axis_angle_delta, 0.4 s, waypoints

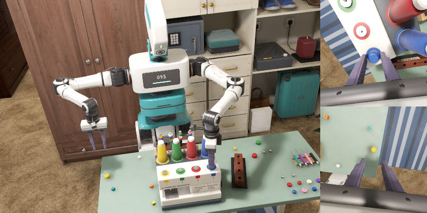R 342 -376 232, 0 0 -100, 0 -100 0, 45. L 580 169 228, 0 0 -100, -95 30 0, 38. Base. Camera 1663 -105 1270, -84 5 -54, 11 99 -9

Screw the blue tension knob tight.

right position: 0.0 0.0 0.0; rotation: 0.62 -0.56 0.55 0.2
left position: 0.0 0.0 0.0; rotation: 0.00 0.00 -1.00 50.3; gripper: 2.0
